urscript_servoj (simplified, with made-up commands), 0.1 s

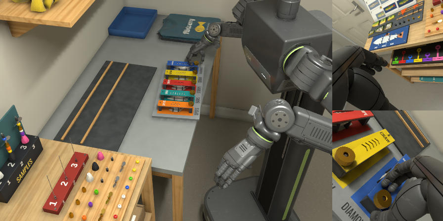R joints -51 17 54 103 73 -51 -43, 144 -539 884, 0 1 -100, 98 -20 -1, 38, tips 13 14 104, 20 65 105, 5 65 105, -8 34 55, -18 33 50. L joints 116 104 -101 136 -109 77 -137, 379 389 1194, 0 0 -100, -99 -17 0, 81, tips 13 10 103, 18 -89 104, 3 -90 105, -11 -90 102, -24 -88 86. Torso joints 861. Base. Camera 698 927 1963, -19 -72 -67, -96 27 -2
right: servoj([-0.8937, 0.2947, 0.9375, 1.8044, 1.2762, -0.8934, -0.7482])
right: rq_move(135)
right: set_thumb([0.013, 0.014, 0.104])
right: set_index([0.020, 0.065, 0.105])
right: set_middle([0.005, 0.065, 0.105])
right: set_ring([-0.008, 0.034, 0.055])
right: set_little([-0.018, 0.033, 0.050])
left: servoj([2.0247, 1.8142, -1.7637, 2.3721, -1.9028, 1.3422, -2.3939])
left: rq_move(0)
left: set_thumb([0.013, 0.010, 0.103])
left: set_index([0.018, -0.089, 0.104])
left: set_middle([0.003, -0.090, 0.105])
left: set_ring([-0.011, -0.090, 0.102])
left: set_little([-0.024, -0.088, 0.086])
set_torso([0.861])
set_base([0.000, 0.000, 0.0000])

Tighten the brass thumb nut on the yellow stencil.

right: servoj([-0.9115, 0.2965, 0.9556, 1.8365, 1.2779, -0.9086, -0.7230])
right: set_thumb([0.013, 0.013, 0.104])
